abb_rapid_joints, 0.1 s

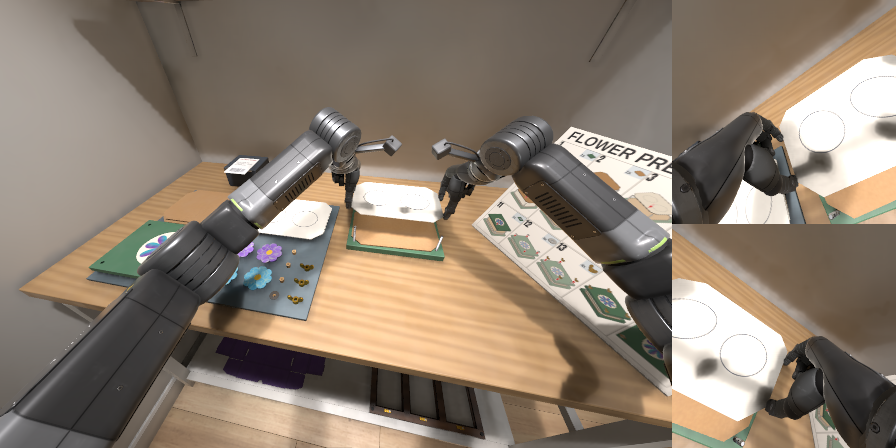R joints 88 45 -55 90 54 -87 46, 642 -274 101, 2 7 -100, 99 -17 1, 40, tips 16 9 125, 15 84 126, 6 44 74, -10 40 66, -21 39 60. L joints 93 0 -55 60 41 -84 39, 681 -43 101, 0 -6 -100, -99 16 -1, 37, tips 11 -11 125, 13 -84 125, 6 -43 70, -9 -41 62, -21 -39 56. Torso joints 165. Base. Head 0 30. Camera 183 -3 432, 76 0 -65, 0 -100 0
T_ROB_R: MoveAbsJ [87.8,44.8,-54.9,89.8,54.0,-86.6,45.7], vmax, fine, tool0;
T_ROB_R: g_MoveTo 40.1;
T_ROB_R: Set_thumb [16.3,8.7,125.1];
T_ROB_R: Set_index [15.2,84.0,126.1];
T_ROB_R: Set_middle [6.2,43.6,74.3];
T_ROB_R: Set_ring [-9.8,40.0,66.1];
T_ROB_R: Set_little [-21.5,38.9,59.8];
T_ROB_L: MoveAbsJ [92.6,0.3,-55.0,60.4,41.4,-83.8,39.5], vmax, fine, tool0;
T_ROB_L: g_MoveTo 37.4;
T_ROB_L: Set_thumb [10.5,-11.4,124.6];
T_ROB_L: Set_index [13.4,-84.1,125.4];
T_ROB_L: Set_middle [6.5,-43.5,70.3];
T_ROB_L: Set_ring [-9.5,-40.9,62.2];
T_ROB_L: Set_little [-21.5,-39.3,56.4];
Set_torso [165.0];
Set_base [0.0,0.0,0.0];
Set_head [0.1,29.6];

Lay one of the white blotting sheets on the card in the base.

T_ROB_R: MoveAbsJ [87.8,45.0,-54.8,89.8,54.2,-86.4,45.5], vmax, fine, tool0;
T_ROB_R: g_MoveTo 37.5;
T_ROB_R: Set_thumb [23.4,11.3,125.0];
T_ROB_R: Set_index [16.2,85.0,125.0];
T_ROB_R: Set_middle [6.1,43.6,73.8];
T_ROB_R: Set_ring [-9.8,40.0,66.2];
T_ROB_R: Set_little [-20.6,39.0,59.5];
T_ROB_L: MoveAbsJ [92.6,-0.4,-55.1,60.1,41.4,-83.4,39.8], vmax, fine, tool0;
T_ROB_L: g_MoveTo 37.3;
T_ROB_L: Set_thumb [15.6,-10.4,124.5];
T_ROB_L: Set_index [15.4,-83.1,125.4];
T_ROB_L: Set_middle [6.5,-43.5,71.2];
T_ROB_L: Set_ring [-10.5,-41.0,63.6];
T_ROB_L: Set_little [-21.4,-39.9,57.8];
Set_base [0.1,0.1,0.0];
